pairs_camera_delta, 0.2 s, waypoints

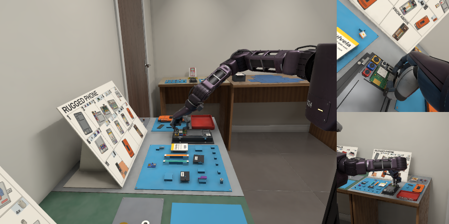R 55 85 927, 4 95 32, -99 0 13, 12, tips 14 21 91, 15 55 92, 5 36 59, -8 34 53, -18 34 47. Base. Camera 411, -4 -95 -32

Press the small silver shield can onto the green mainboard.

position x=+0 y=+0 z=+0 grip=-1 thumb thumb_x=+0 thumb_y=+1 thumb_z=+0 index index_x=+0 index_y=+1 index_z=+0 middle middle_x=+0 middle_y=+0 middle_z=+1 ring ring_x=+0 ring_y=+0 ring_z=+2 little little_x=+0 little_y=-1 little_z=+2 | base forward=+0 left=+0 turn_left=+0.0
